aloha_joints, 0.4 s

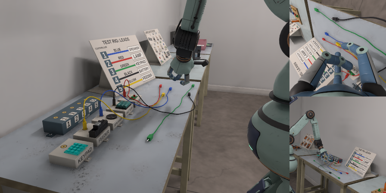R joints 18 24 135 -108 34 13, 347 -268 118, 17 -65 -74, 34 75 -57, 28, tips 0 28 102, 17 10 147, -17 10 147. Torso joints 284. Base. Camera 191 722 378, 29 -90 -33, -95 -31 0
[0.312, 0.421, 2.364, -1.882, 0.598, 0.222, 0.20, 0.000, 0.028, 0.102, 0.017, 0.010, 0.147, -0.017, 0.010, 0.147, 0.284, 0.000, 0.000, 0.000]

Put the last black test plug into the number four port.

[0.484, 0.577, 2.352, -2.218, 0.642, 0.067, 0.20, 0.000, 0.028, 0.102, 0.017, 0.010, 0.146, -0.017, 0.010, 0.147, 0.284, 0.000, 0.000, 0.000]
